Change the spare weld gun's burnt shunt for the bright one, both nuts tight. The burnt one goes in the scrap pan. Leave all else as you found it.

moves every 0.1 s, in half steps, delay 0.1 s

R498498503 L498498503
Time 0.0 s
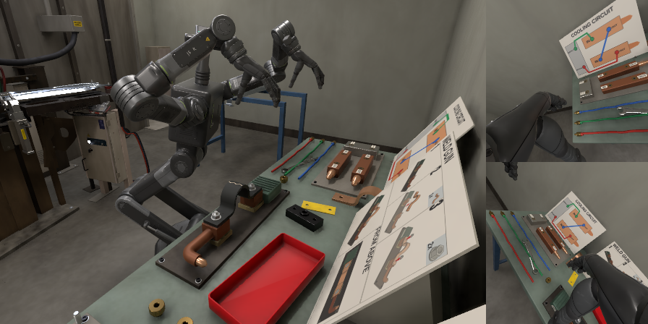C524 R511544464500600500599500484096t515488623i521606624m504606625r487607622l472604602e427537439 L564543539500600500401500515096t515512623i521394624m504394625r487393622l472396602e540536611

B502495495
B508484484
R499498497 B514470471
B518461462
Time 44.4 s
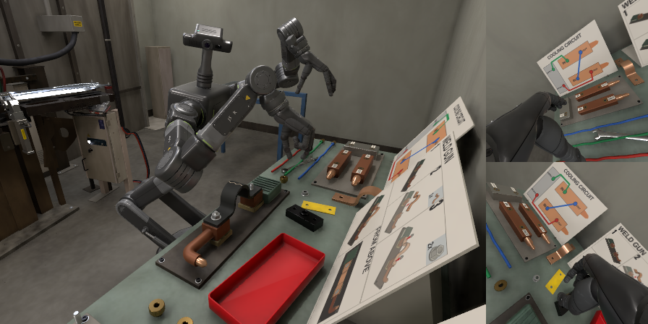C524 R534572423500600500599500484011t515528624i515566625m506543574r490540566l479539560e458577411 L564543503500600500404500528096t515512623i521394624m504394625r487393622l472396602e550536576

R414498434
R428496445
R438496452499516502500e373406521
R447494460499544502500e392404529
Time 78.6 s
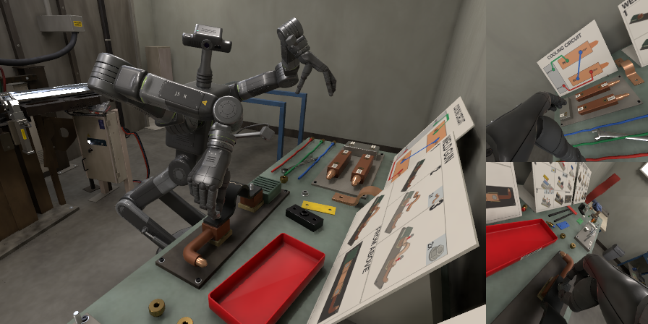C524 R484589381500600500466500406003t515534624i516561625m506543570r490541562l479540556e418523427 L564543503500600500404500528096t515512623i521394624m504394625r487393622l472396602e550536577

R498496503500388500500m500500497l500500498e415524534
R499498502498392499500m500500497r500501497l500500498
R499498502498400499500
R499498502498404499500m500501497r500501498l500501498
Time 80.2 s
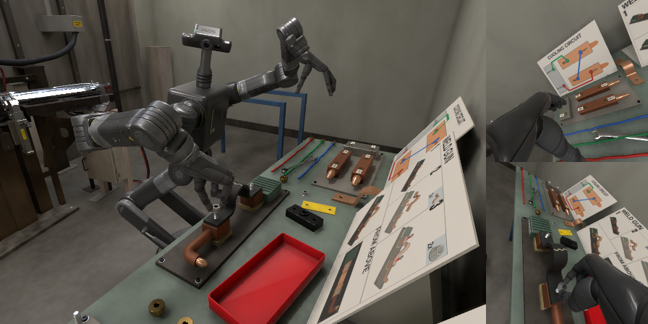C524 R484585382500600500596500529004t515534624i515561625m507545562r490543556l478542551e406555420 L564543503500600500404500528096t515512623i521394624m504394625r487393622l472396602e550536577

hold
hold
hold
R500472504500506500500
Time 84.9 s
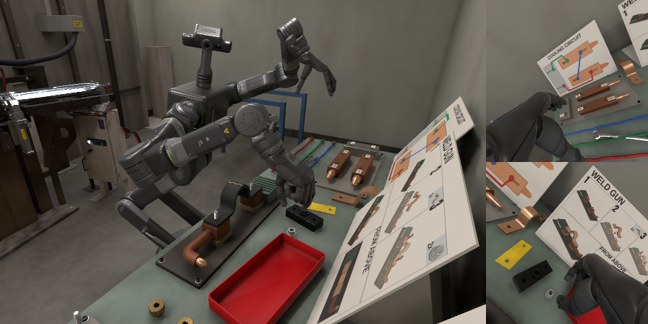C524 R530589388500600500591500460021t514522625i515573626m506543577r490540567l478539560e437572410 L564543503500600500404500528096t515512623i521394624m504394625r487393622l472396602e550536577

Rt501470498i505527498m497548543r495546552l497524546
Rt501479497i505518498m499556526r498563538l492559538
Ri503509498m500532509r499552513l493561514
Rt500497499m501518500r501521499l497534496
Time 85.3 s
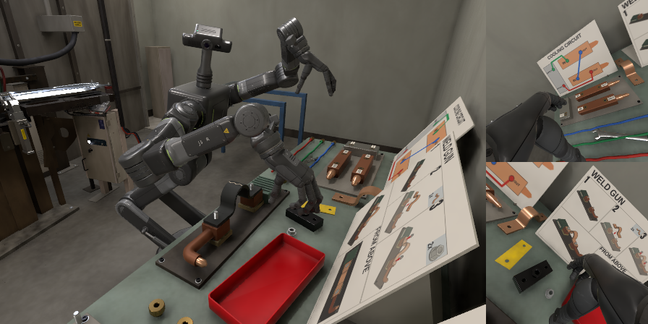C524 R530589388500600500591500460089t515491624i520602625m503588625r486581623l475565609e437572410 L564543503500600500404500528096t515512623i521394624m504394625r487393622l472396602e550536577

Rr501509498l500514494
R499492502t500502501i500498501m500498500r500500499l500497502
R499472502500502500500t500508501i500492501m500489500r500493500l500491504
R499446502t500513501i500489500m500488500r500488500l500489504
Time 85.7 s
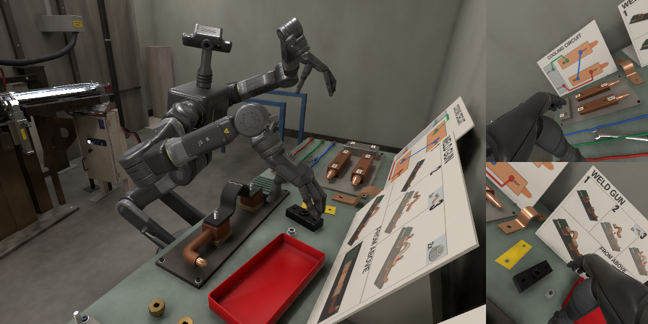C524 R530588388500600500591500460096t515488623i521604625m504604625r488605622l472599605e437572410 L564543503500600500404500528096t515512623i521394624m504394625r487393622l472396602e550536577

R498422503500504500500t500513501i501489500m500489500r500488500l500495502
R491410506500506500500i501490500m500488500r500488500l500497500
R462414516498508499500i500495500m500495500r500495500
R428428523497510501500t500503498i500496500m500495500r500495500l500499499
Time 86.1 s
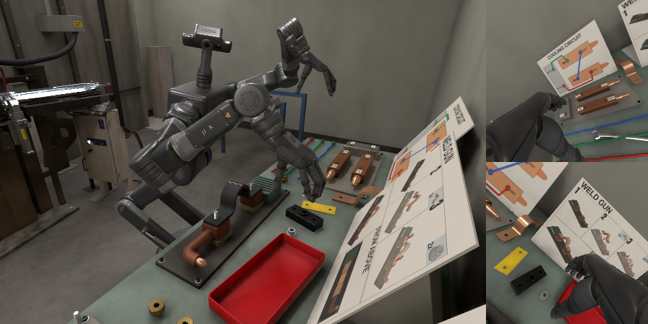C524 R529576388500600501590500457069t515504626i521589626m504588626r488589622l473587610e445572410 L564543503500600500404500528096t515512623i521394624m504394625r487393622l472396602e550536577

R399454529499510502500t500507499i500496500r500497500
R393478531500508500500t500501500i500498500r500497500
R399496533502508501500t500501500e353436530
R409500532502508501500t500502500e365434542
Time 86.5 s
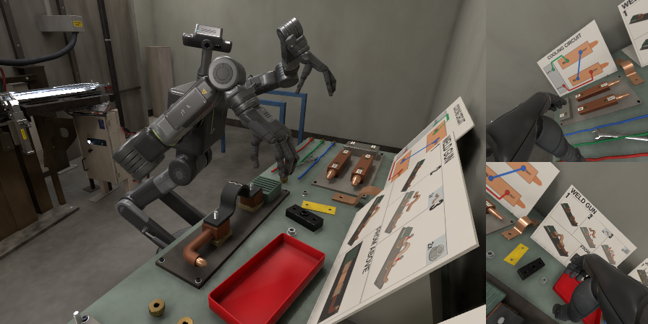C524 R513566392500600499588499452060t515508624i521584626m504583626r488584622l473586609e431566411 L564543503500600500404500528096t515512623i521394624m504394625r487393622l472396602e550536576

R424508527502506501500t500507500i500497500m500498500
R437516522501504498500t499500500i500501500m500500499
R458528514500504500500t500504500i500497500m500499500
R477532509t500499500i500500499m500501500
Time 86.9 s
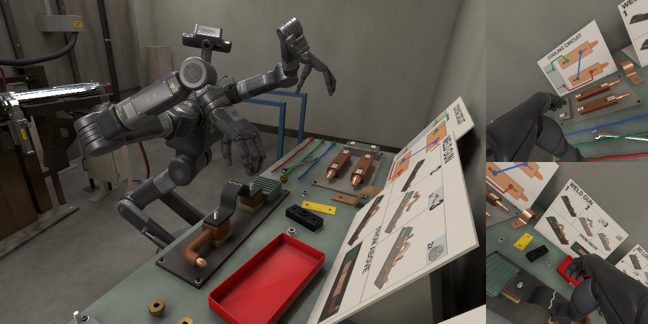C524 R498568398500600499585500448056t515511625i521583626m504582625r488584622l473586609e407555419 L564543503500600500404500528096t515512623i521394624m504394625r487393622l472396602e550536577

R492524505
Ri500501500
hold
hold
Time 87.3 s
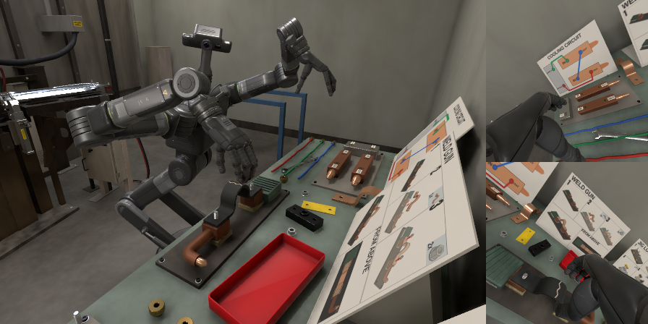C524 R495573398500600500585500447057t515511625i521583625m504583625r488584622l473586609e402553423 L564543503500600500404500528096t515512623i521394624m504394625r487393622l472396602e550536576

R501510503
R501524503
R499532502
R499530502
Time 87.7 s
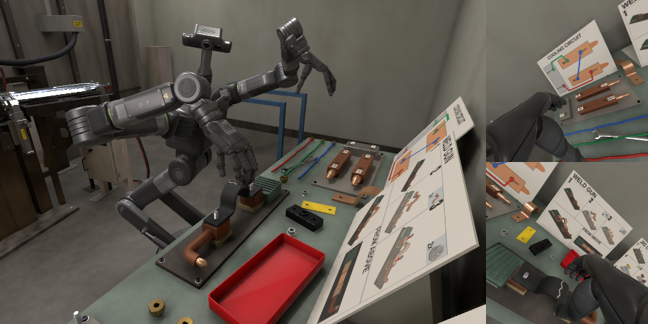C524 R495576398500600500585500447057t515511625i521583625m504583625r488584622l473586609e401553423 L564543503500600500404500528096t515512623i521394624m504394625r487393622l472396602e550536576

R499526502
R499520502
hold
hold
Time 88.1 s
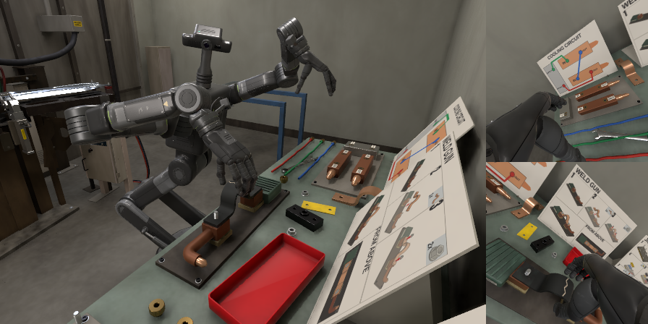C524 R495581398500600500585500447057t515511625i521583625m504583625r488584622l473586609e399552425 L564543503500600500404500528096t515512623i521394624m504394625r487393622l472396602e550536576

hold
Rt500502500i500497500m500497500r500497500l500496500
Rt500505500i500495500m500495500r500495500l500494500
Ri500495500m500495500r500495500l500494500
Rt500504500i500495500m500495500r500495500l500494500
Rt500504500i500495500m500495500r500495500l500494500
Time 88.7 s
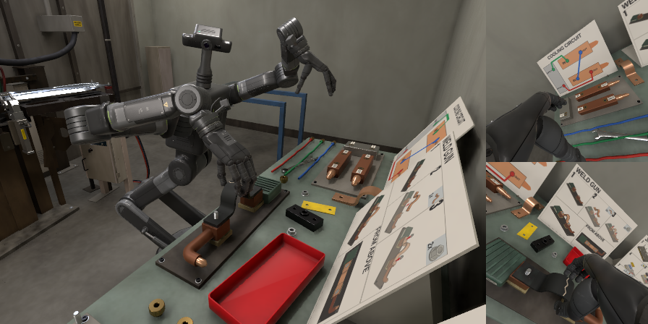C524 R495581398500600500585500447049t515515625i521579625m504578625r488579622l473580609e399552425 L564543503500600500404500528096t515512623i521394624m504394625r487393622l472396602e550536576

Rt500504500i500495500m500495500r500495500l500494500
Rt500504500i500495500m500495500r500495500l500495500
Rt500505500i500498500m500499500r500495500l500495500
Rt500505500i500501500r500495500l500495500
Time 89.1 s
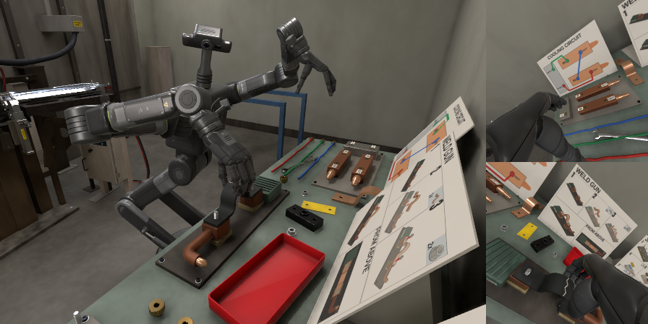C524 R495581398500600500585500447039t515519625i521573626m504573626r488573622l473572609e399552425 L564543503500600500404500528096t515512623i521394624m504394625r487393622l472396602e550536576

R498498503t500504499i500497499m500498499r500495500l500498500
Rt501514496i500490498m500494498
Rt502524493i499485497m500491498r500498500
Rt501520495i499488498m500492498r500497499
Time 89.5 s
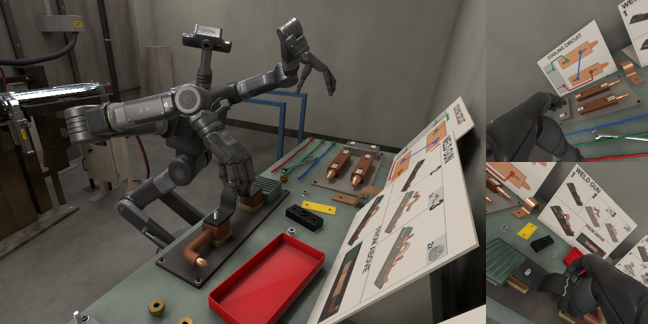C524 R495581398500600499585500447035t515522624i521572625m504572625r487568622l472569609e399552425 L564543503500600500404500528096t515512623i521394624m504394625r487393622l472396602e550536576

Rt501518496
Rt501520495
Rt502523494i500487497
Rt502526492i500485496m500492497r501496499
Rt502527492m500491497
R500496504
R500490504
R500482504
R499472502
R499462502
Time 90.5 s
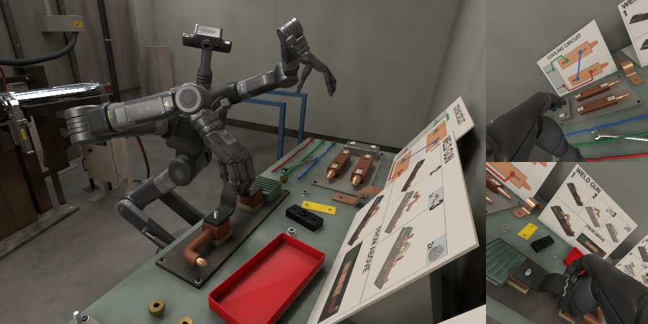C524 R495581398500600500585500447034t515522624i521571625m504572625r488568622l472569609e400552425 L564543502500600500404500528096t515512623i521394624m504394625r487393622l472396602e550536576

R498458503
R500450500
R503444492501502498500
R511448471500504500500
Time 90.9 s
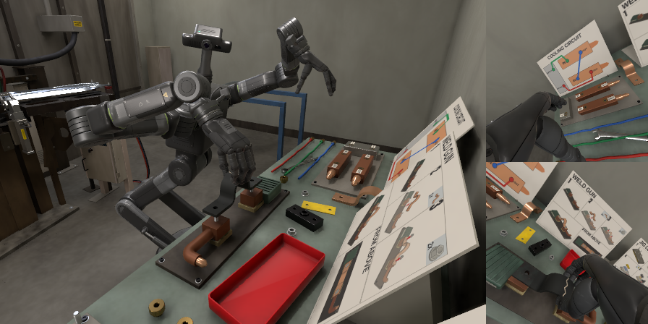C524 R495573398500600500585500447034t515522624i521571625m504572625r488567622l472569609e401552423 L564543503500600500404500528096t515512623i521394624m504394625r487393622l472396602e550536577

R521464445500506500500
R530480419500506500500
R536490402498508499500
R539494397498508499500
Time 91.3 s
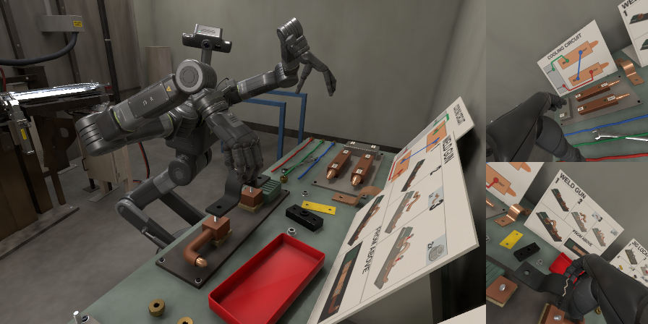C524 R500568386500600500583500444034t516522624i521571625m504572625r488567622l472569609e411555418 L564543503500600500404500528096t515512623i521394624m504394625r487393622l472396602e550536577

R540496395498508499500
R539496397498508499500e622562471
R537496400497508501500e619536483
R535500411497508501500e603516494
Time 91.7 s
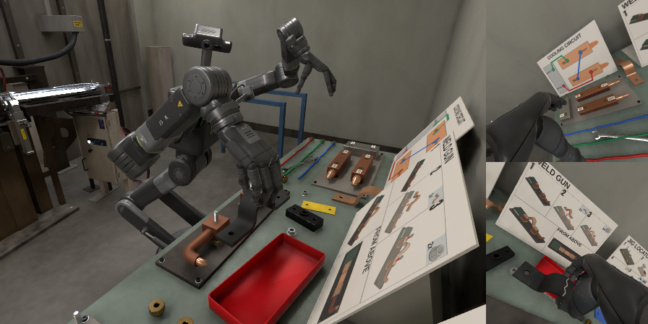C524 R507569365501600501579500439034t516522624i521572625m504572625r488567622l472569609e432567411 L564543502500600500404500528096t515512623i521394624m504394625r487393622l472396602e550536577

R531510420497508501500
R524528439497506501500
R515540462496506500500
R505546484
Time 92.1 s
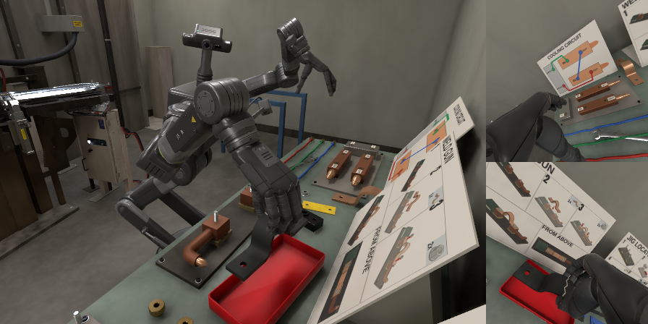C524 R513575349500600501576501435034t516522624i521572625m504572625r488567622l472569609e449569410 L564543503500600500404500528096t515512623i521394624m504394625r487393622l472396602e550536577

R499542497496504500500
R496528502
hold
R498496503500500500500
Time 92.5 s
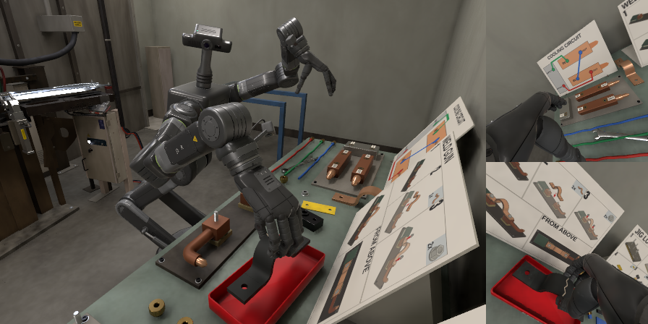C524 R513583348500600499575500434034t516522624i521571625m504572625r488567622l472569609e444572410 L564543503500600500404500528096t515512623i521394624m504394625r487393622l472396602e550536577

R500492504
hold
R498496503
R496510502
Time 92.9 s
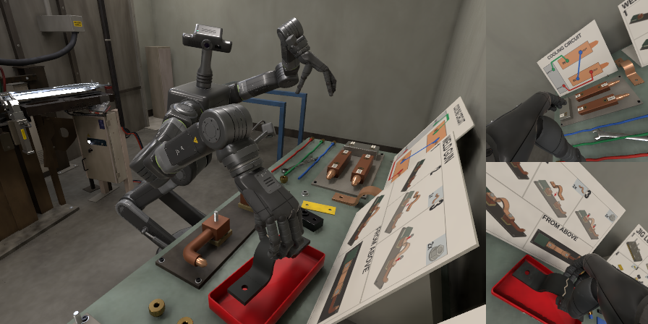C524 R514583348500600500575500434034t516522624i521572625m504572625r488567622l472569609e444572410 L564543503500600500404500528096t515512623i521394624m504394625r487393622l472396602e550536577

R495528504
R495540504500502500500t500527492m501492498
R496536502
R498526503
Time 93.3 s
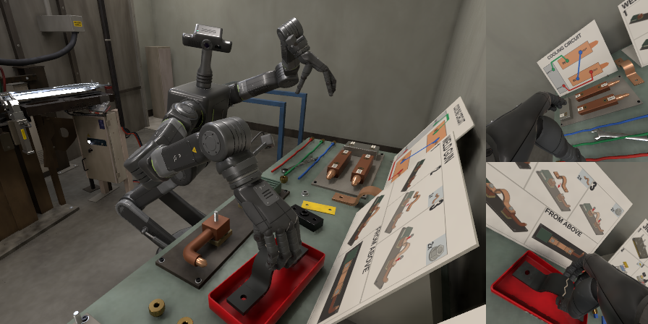C524 R513590348499600500575500434034t515522624i521571625m504572625r488567622l472569609e441573410 L564543502500600500404500528096t515512623i521394624m504394625r487393622l472396602e550536577

R498522503t500521494i499489497m500494498r500497499
Rt500507499i500496500m500498500r500499500
R498500503t500499500i500501500m500501500r500501500
Rt500499500i500501500m500501500l500502500
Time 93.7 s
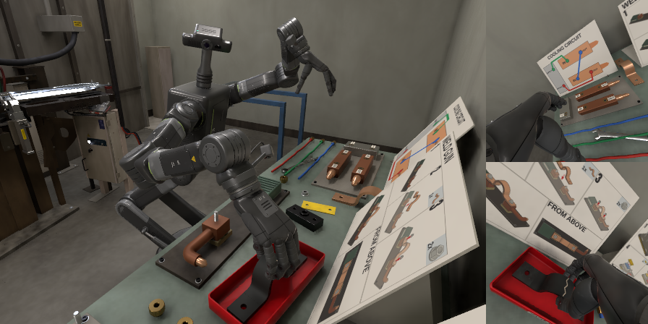C524 R513594348500600499575500433036t515521624i521573626m504573626r488568622l472569609e438573410 L564543503500600500404500528096t515512623i521394624m504394625r487393622l472396602e550536577

Rt500498500i500501500m500502500r500502500l500503500
Rt500498500i500502500m500502500r500503500l500503500
Rt500494500i500506500m500505500r500508500l500507500
R498498503t500490500i500510500m500509500r500512500l500514500
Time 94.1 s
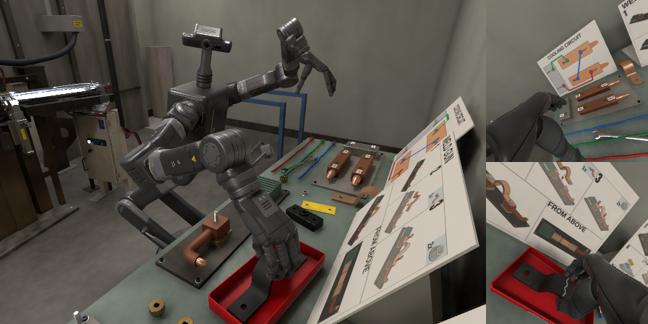C524 R513594348500600500575500433043t515518624i521576626m504576626r488572622l472573609e438573410 L564543503500600500404500528096t515512623i521394624m504394625r487393622l472396602e550536577

Rt500493500i500507500r500511500
Rr500507500
hold
hold
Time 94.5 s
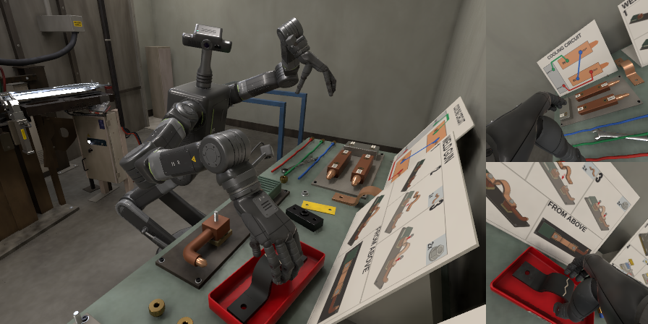C524 R513594348500600500575500433057t515511624i521583626m504583626r488583622l472585609e438573410 L564543503500600500404500528096t515512623i521394624m504394625r487393622l472396602e550536577

hold
Rm500499500
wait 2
R498482503
R498466503
R498456503
R501460503
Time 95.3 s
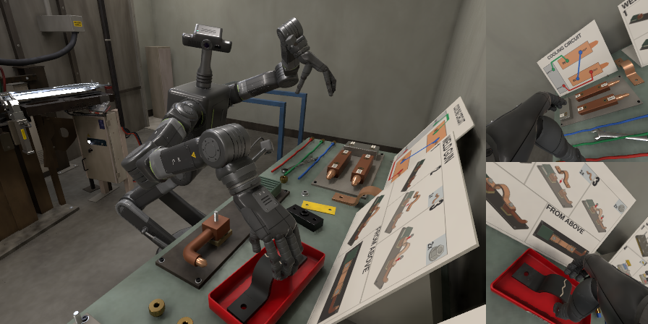C524 R513591348500600500575500433057t515511624i521583626m504583626r488583622l472585609e439573410 L564543503500600500404500528096t515512623i521394624m504394625r487393622l472396602e550536577

R501474503
hold
R496496502
hold
hold
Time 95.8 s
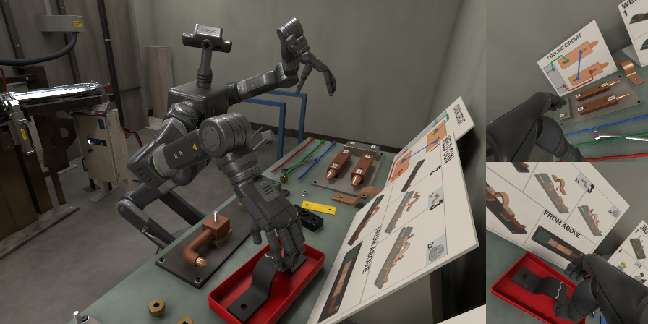C524 R513587348500600500575500433057t515511624i521583626m504583626r488583622l472585609e442573410 L564543503500600500404500528096t515512623i521394624m504394625r487393622l472396602e550536577

hold
R502472508498496499500
R508452517497490501500
R528448541495476504500
R548466566491460506500
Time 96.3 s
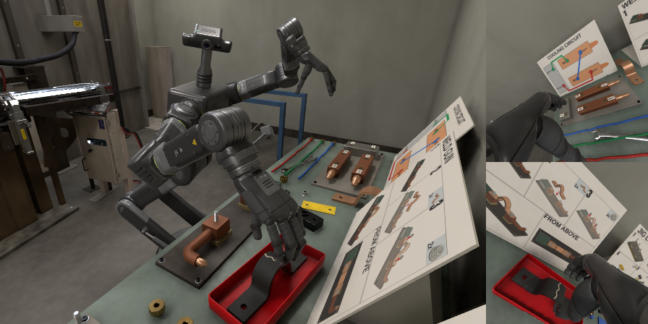C524 R514583349500600499576499435057t515511624i521583626m504583626r488583622l472585609e444572410 L564543503500600500404500528096t515512623i521394624m504394625r487393622l472396602e550536577

R565480591489446507500
R572486603487440506500
R577490610485436505500
R579492611483434504500e537510505
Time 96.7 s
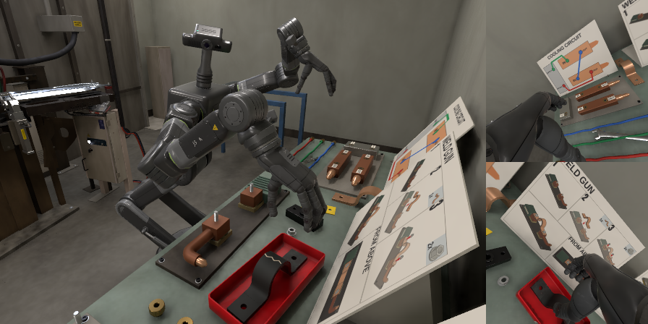C524 R525578364497600491593500463057t515511624i521583626m504583626r488583622l472585609e450573410 L564543503500600500404500528096t515512623i521394624m504394625r487393622l472396602e550536577

R578492613485434502500e543508506
R576492612486434500500
R576492612485434498500
R579492611484434495500
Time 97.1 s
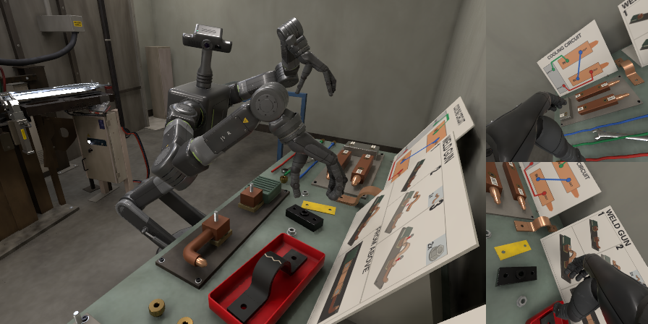C524 R541577385501598480600500506057t515511624i521583626m504583626r488583622l472585609e458575411 L564543503500600500404500528096t515512623i521394624m504394625r487393622l472396602e550536577

R579494607485434493500
R580498602485436493500
R581504593488438493500
R581510582489442491500
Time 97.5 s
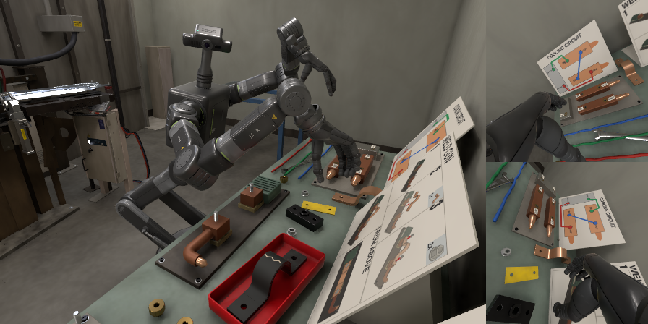C524 R557576405515595473587500549057t515511624i521583626m504583626r488583622l472585609e471577415 L564543503500600500404500528096t515512623i521394624m504394625r487393622l472396602e550536576

R580516565489446491500
R573522549492452490500
R568528531495462492500
R560528517497474493500
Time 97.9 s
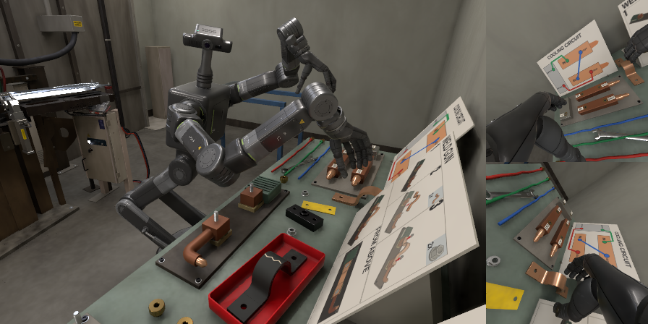C524 R573580418530592475564500577057t515511624i521583626m504583626r488583622l472585609e485578421 L564543503500600500404500528096t515512623i521394624m504394625r487393622l472396602e550536576

R551526509498486496500
R541522507
R523512505498500499500
R508502503
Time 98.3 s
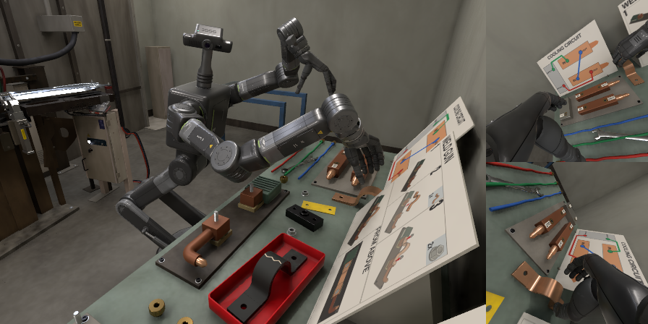C524 R584585420536591478554499584057t515511624i521583626m504583626r488583622l472585609e493578426 L564543503500600500404500528096t515512623i521394624m504394625r487393622l472396602e550536576

R499496502
hold
hold
R505510496
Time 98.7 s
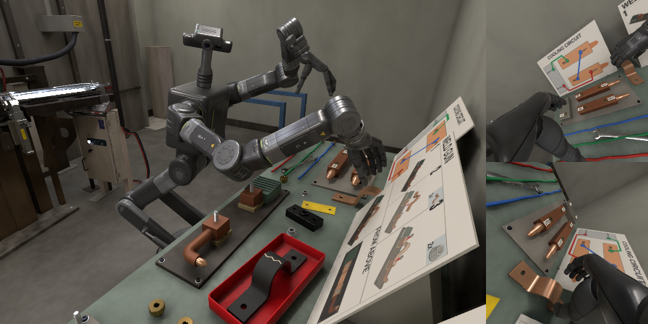C524 R586586420536591477554500584057t515511624i521583626m504583626r488583622l472585609e494578426 L564543503500600500404500528096t515512623i521394624m504394625r487393622l472396602e550536576

R511524490
R514534485500502500500
R515532488
R511528490
